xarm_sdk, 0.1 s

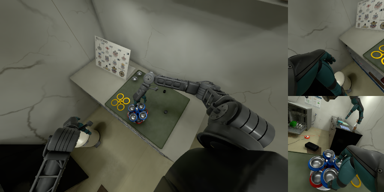R 405 -247 977, -22 13 -97, 32 95 5, 43, tips 15 7 124, 15 86 125, 6 44 74, -10 40 66. L 527 102 1107, 0 0 -100, -100 0 0, 96, tips 15 12 123, 21 -106 124, 4 -106 125, -13 -107 122. Base. Camera 201 -48 1673, 29 -35 -89, -76 -65 0
right.set_servo_cartesian([405.2, -247.1, 977.5, 177.0, -14.5, 162.1])
right.set_gripper_position(377)
right.move_thumb(14.8, 7.2, 124.4)
right.move_index(14.6, 85.8, 125.4)
right.move_middle(6.5, 43.8, 74.1)
right.move_ring(-9.8, 40.0, 65.7)
left.set_servo_cartesian([526.6, 102.2, 1106.8, 180.0, 0.0, -90.0])
left.set_gripper_position(850)
left.move_thumb(15.0, 12.0, 123.1)
left.move_index(21.1, -105.6, 124.2)
left.move_middle(4.0, -106.2, 125.3)
left.move_ring(-12.6, -106.9, 121.5)
base.move(0.0, 0.0, 0.0)

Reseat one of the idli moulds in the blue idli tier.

right.set_servo_cartesian([405.7, -247.9, 970.1, 177.1, -14.3, 162.0])
right.set_gripper_position(380)
right.move_thumb(14.8, 6.9, 124.4)
right.move_middle(6.5, 43.8, 74.2)
right.move_ring(-9.8, 40.3, 65.1)
base.move(-0.2, 0.0, 0.0)
